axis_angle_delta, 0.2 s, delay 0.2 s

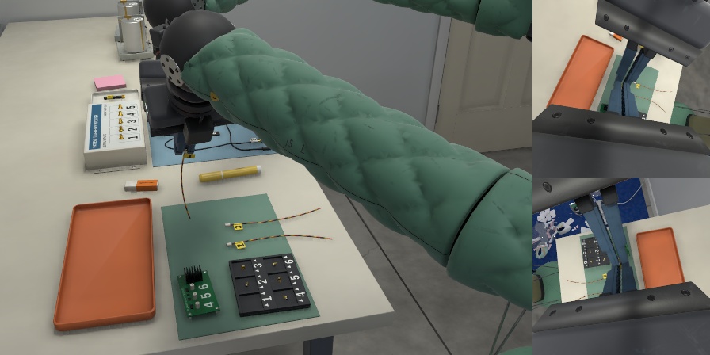R 836 -144 191, 11 59 -80, 99 -10 6, 5. L 837 -125 208, 2 -61 -79, -100 -4 1, 2. Camera 959 600 571, -27 -82 -50, -95 32 0

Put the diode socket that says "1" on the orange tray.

right position: 0.0 0.1 0.2; rotation: 0.95 -0.32 -0.03 0.4; gripper: 0.0
left position: -0.1 0.3 0.4; rotation: -0.57 0.63 -0.53 0.1; gripper: 0.0
